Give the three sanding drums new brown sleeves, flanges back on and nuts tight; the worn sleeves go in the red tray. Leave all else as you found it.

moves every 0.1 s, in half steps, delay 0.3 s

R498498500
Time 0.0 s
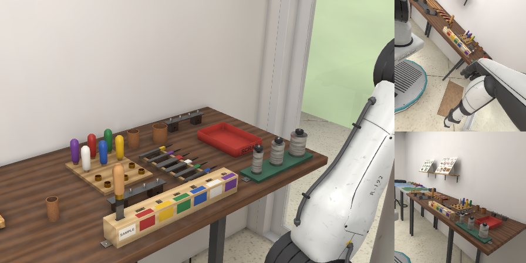C524 R641623465500600500414500551136t521485675i530648677m506649678r482650673l460647646e579544412

hold
Ri501500500m501500500r500485502l500497502
R496500499i503500500m502500500r501441491l502469509
Rm503500500r502417458l509424494
Ri502501500r503433425l510416454
Rr502472437l506450436
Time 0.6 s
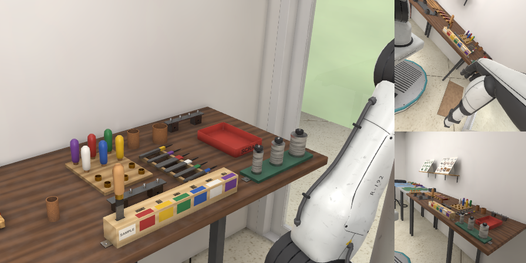C524 R641623465500600500414500551136t521485675i531648677m506649678r482638674l460644648e579544412

Rr501496469l501488453
Rr501500493l500502480
Ri501499500r500500497l501501494
R492498503t500506502i501494501m500494500l501501496
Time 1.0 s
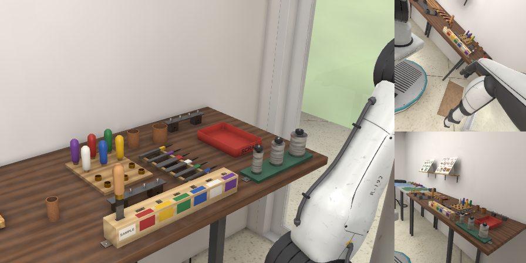C524 R641623465500600500414500551136t521484675i533648677m509649678r485557598l470553597e579544411

R486498510500502500500t500511501i500490500m500488500
R471498523500506500500t500511501i500494499m500488500
R455498536500510500500t500511500i500496498m500488500
R439496548502514500500t500511500i500493499m500488500
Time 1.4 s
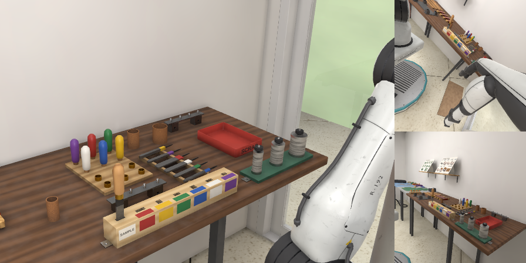C524 R640623465500600500414500551133t521488676i534639680m509645678r486557594l470555585e579544412

R427498561502518500500t500511500i500489500m500488500
R422498566502518500500t500511500i500489500m500488500
R420496566504518501500t500511500i500489500m500488500
R420496566504518501500t500510500i500489500m500488500
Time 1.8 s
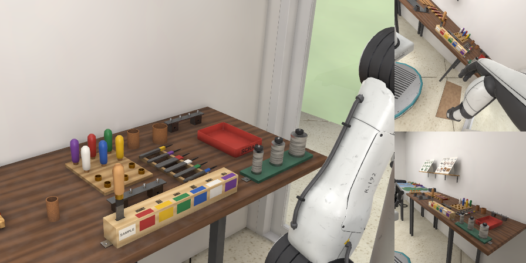C524 R630623474500600499419500558104t522504677i533630678m509628678r486557594l470556585e573542411

R418496566504520501500t500510500i500489500m500488500
R418498568504520501500t500510500i500488500m500488500
R418498566506518499500t500509500i500488500m500488500
R418498568506518499500t500509500i500488500m500489500
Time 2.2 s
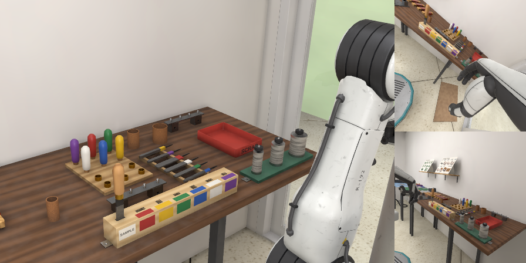C524 R613623489499600499428500569075t522517677i533615678m509612678r486557594l470556585e563539409

R420496566506520501500t500510500i500494500m500495500
R420496568504520501500t500510500i500494500m500497500
R420498566504518501500t500505499i500495499m500495499
R420498566506518501500t502521494i499486497m500487496r500501497l500500497
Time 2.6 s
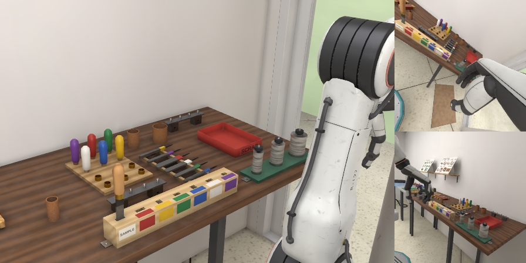C524 R596623504500600500438499579048t522529677i533600678m509597678r486557594l470556585e555538406

R420496566506518501500t500503500i500498500m500499500r500501500l501500500
R418496568506518501500t501514497i499494499m500496499r500500498l501500498
R420498568504520501500t499491502i501506501m500507502r500500502l500500502
R420498566504520501500t499492502i501505501l500500501
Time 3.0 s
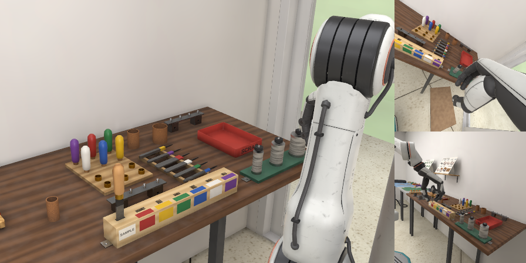C524 R579623519499600501450498587021t523546674i533589676m509588676r486557592l469556583e551537405

R420498566506518501500
R420498566506518501500
R420498568504518501500
R418498568504518501500
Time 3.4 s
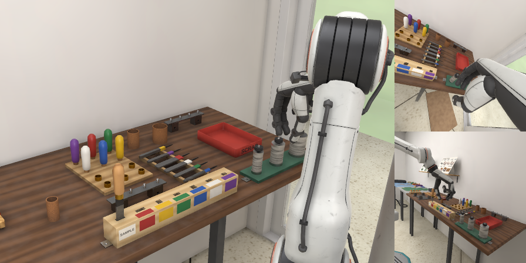C524 R562623534499600502463498593033t522539676i534594678m509594678r486557594l469556584e550538407

R420498566504518501500
R422504566504518501500
R423514563506518501500
R432532556504514499500
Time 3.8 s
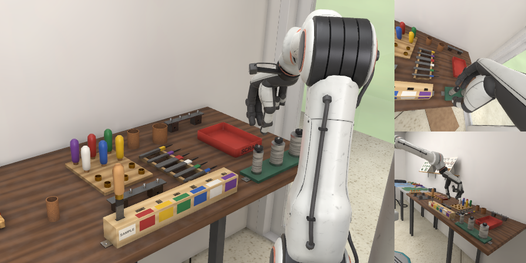C524 R545623549499600503476497597036t521537677i534595678m509595678r486557594l470556584e549539414

R448550541504512499500
R470558525504508501500
R484554513
R495540505
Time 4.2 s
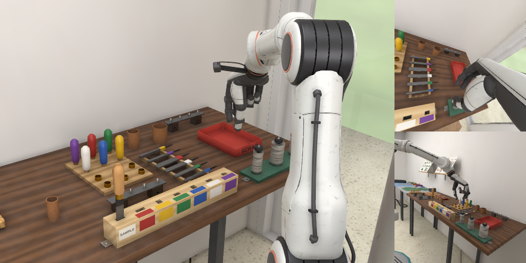C524 R530628562500600504488496599036t521537677i534595678m509595678r486557594l470556584e545542425

R498526500
R500512498
hold
hold
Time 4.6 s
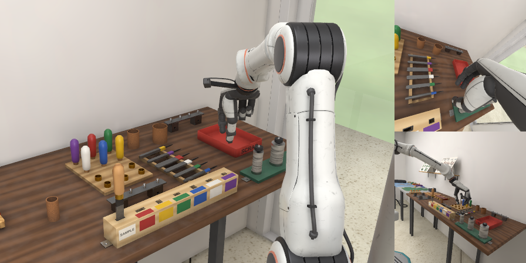C524 R527639565500600506491494599036t521537677i534595678m509595678r486557594l470556584e543544431

R500498498500502500500
hold
hold
hold
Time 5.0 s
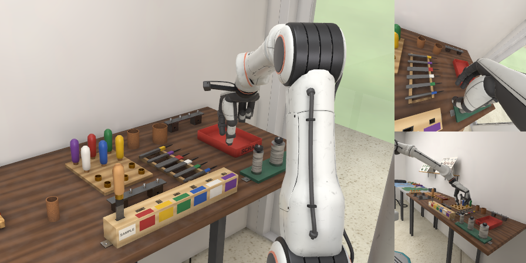C524 R527640565499600506491494599036t521537677i534595678m509595678r486557594l470556584e543544432

hold
R501498496
R501496496
hold
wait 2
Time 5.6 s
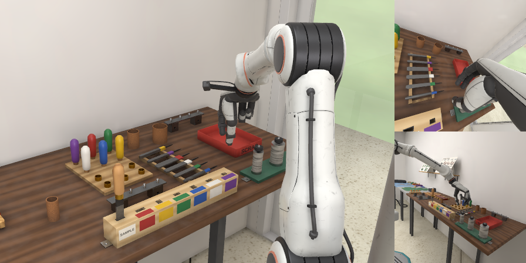C524 R527640565500600506492494599036t521537677i534595678m509595678r486557594l470556584e543544432

B501499498
B504492489
B511479474
B517465458
B522455446
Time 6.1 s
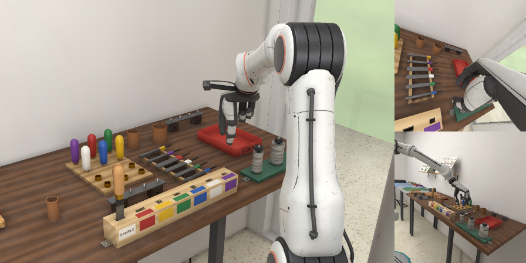C524 R527640565500600506492494599036t521537677i534595678m509595678r486557594l470556584e543544432

B524450439
B524449438
B522454443
B518463453
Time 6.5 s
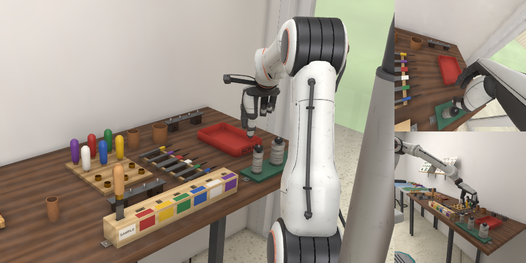C524 R549639582501600506503494600036t521537677i534595678m509595678r486557594l470556584e550544448

B512475467
B505488484
hold
hold
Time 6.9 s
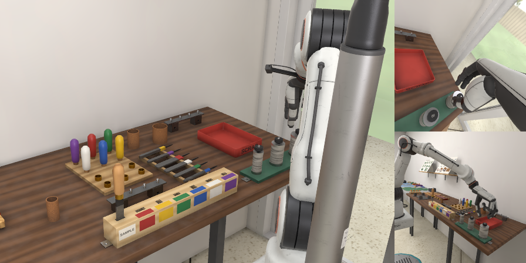C524 R585640604501600505520495598036t521537677i534595678m509595678r486557594l470556584e563544471

hold
hold
hold
hold
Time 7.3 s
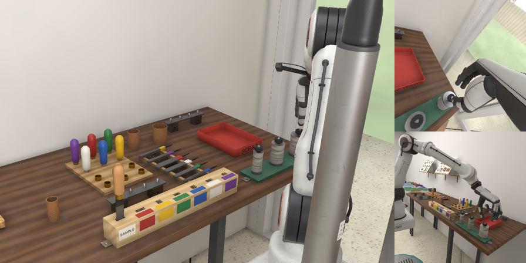C524 R591639606501600506523494597036t521537677i534595678m509595678r486557594l470556584e565544474

hold
R499506494
R498516490
R498528486
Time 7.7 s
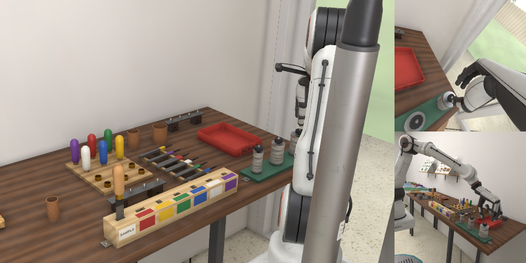C524 R591640606501600506523494597036t521537677i534595678m509595678r486557594l470556584e565544474

R497534484500498500500
R498534488
R499526494
R500518498
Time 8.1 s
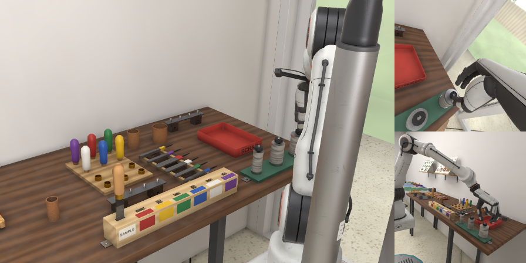C524 R591644604501600506523494597036t521537677i534595678m509595678r486557594l470556584e565544474

R500516498
R500514498
R500510498
R500510498
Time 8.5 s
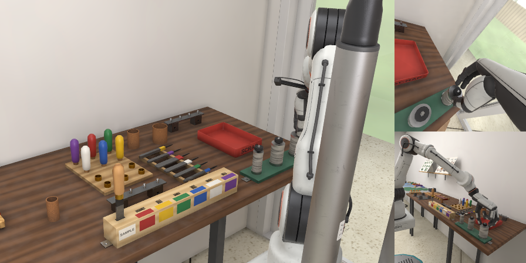C524 R591650603501600506522494597036t521538677i534595678m509595678r486557594l470556584e566544475

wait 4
R500502498
R500496498
R500494498
hold
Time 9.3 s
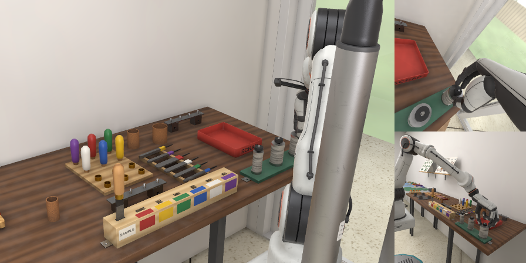C524 R591650603501600505522495597035t521538676i534595678m509595678r486557594l470556584e566545476

Rt500499500
hold
Rt500504500i500497500m500497500
Rt500505500i500495500m500495500
Rt500505500i500495500m500495500
Rt500505500i500495500m500495500
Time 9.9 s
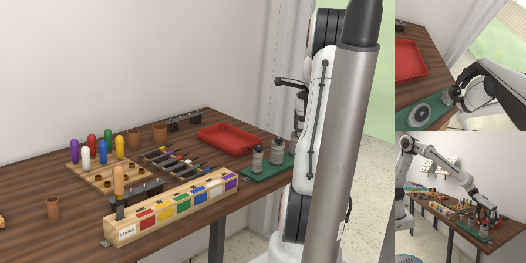C524 R591650603501600506522494597036t521537677i534595678m509595678r486557594l470556584e566544475

Rt500499500i500495500m500495500
Rt500499500i500494500m500495500
Ri500494500m500495500
Ri500499500m500495500
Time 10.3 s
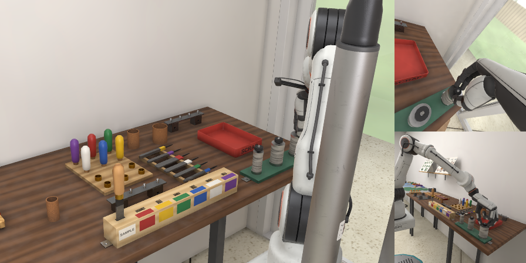C524 R591650603501600506522494597025t522542677i534588678m509588678r486557594l470556584e566544475

Rt500502499i499498499m500499499
Rt501515496i498492497m500495497r500500498l501500498
Rt502526492i498486495m500489494r500500496l501500496
Rr500500496
R498498498502498500500t503527492i497486495m499489495r500500496l501501496
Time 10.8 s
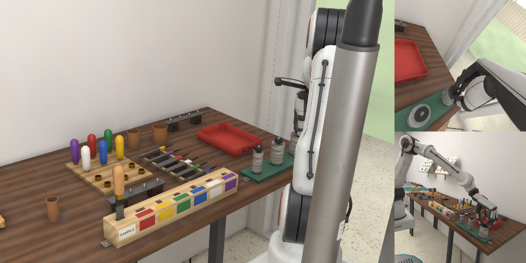C524 R591650603501600506522494597021t521541677i534585678m509584678r486557594l470556584e566544475

R498498498502488500500t503530490i496485495m499488495r500500496l501501496
R500498498500476500500t504533488i496483494m499486494r500501496
R502498498500470500500t503534487i497481493m499486493r500501496l500501497
R500498498502466500500r500501496l500501497
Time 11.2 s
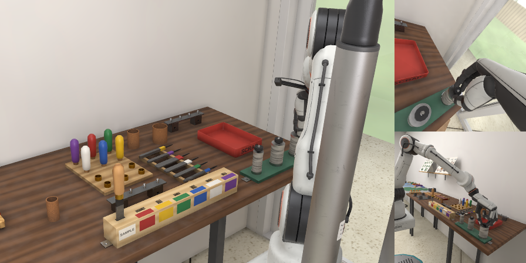C524 R591650603501600505521494598019t521543677i534584678m509583677r486557588l470556579e566544475

R500498498504464499500i496481493m500487494r500501496l500501497
R500498498502462500500
R502498498502454502500r499502498l500501498
R500498498502448502500
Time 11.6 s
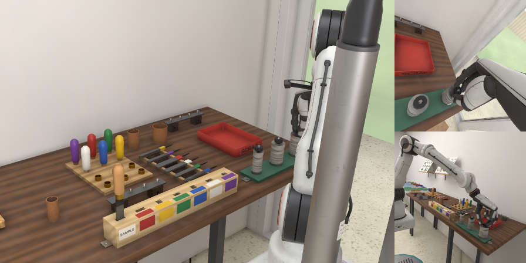C524 R591650603500600505498495600017t524544676i535584678m508581677r486558583l470558575e568545477

R500498498502456502500t499534488r499502498l500501499
R500498498502466502500
R500498498502482502500
Rt503527491i496484494m500490496r500501499l500500499
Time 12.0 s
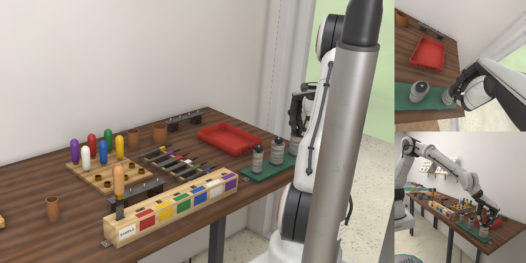C524 R591650603499600505465495593018t523544676i535584678m508582677r486560581l469559573e573548481

Rt505526491m500491496
Rt507529489i496482493m499489495
Rt508533488i496480493m499488494l501500500
hold
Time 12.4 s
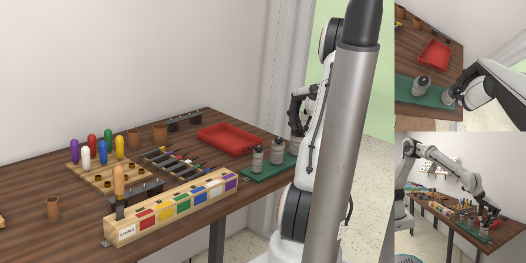C524 R591650604498600505454494589017t517545676i534584678m509582677r486561579l468560572e575551484

Rt509533488
Ri495480492
Rt507525492i496485494m500491496
R496496501t502509498i499495499m500497499
R491496508t500499500i501500500m500501500
R489496510t500499500i500502500
R490496514t500500499i500503500m500503500
R500496524t501502499i500504500m500503500
